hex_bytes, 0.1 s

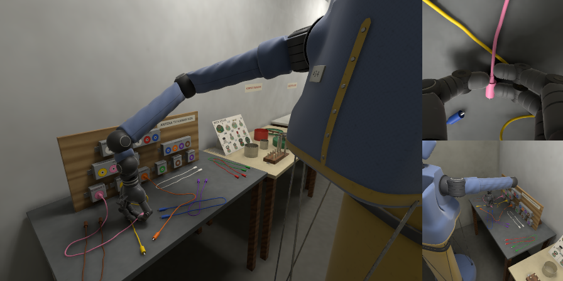R -319 603 747, 2 100 5, -93 0 36, 5, tips 0 -16 158, 15 10 159, -15 13 159. Base. Camera 610, 0 31 95, 100 0 0

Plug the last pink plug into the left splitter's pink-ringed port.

7F48057307F8807776FE4800800800800800800800800800800800800
